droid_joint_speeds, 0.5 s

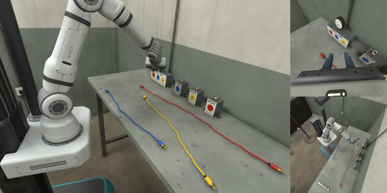R joints -19 19 111 -112 -31 -102, 581 293 159, 34 63 -70, 90 -43 6, 36. Torso joints 446. Base. Camera 242 -630 494, 25 85 -47, 97 -26 5

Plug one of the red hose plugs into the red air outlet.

[0.01, 0.40, -0.32, -0.22, -0.74, -0.60, 0.67, 0.000, 0.000, 0.000, 0.000]
